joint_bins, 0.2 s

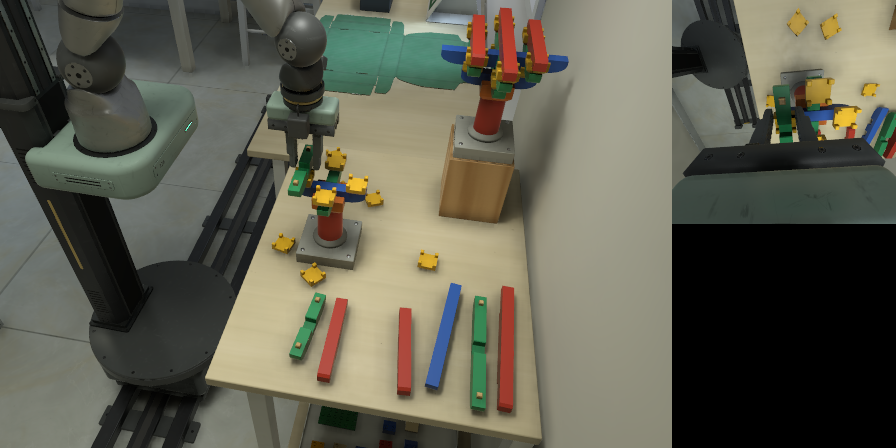R joints -5 18 -18 118 8 45 71, 463 -81 937, 0 0 -100, 100 2 0, 31. Torso joints 486. Base. Camera 663 -810 1524, -14 70 -70, 98 20 1

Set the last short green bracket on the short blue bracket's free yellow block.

127 126 127 127 127 131 129 72 128 128 128 128
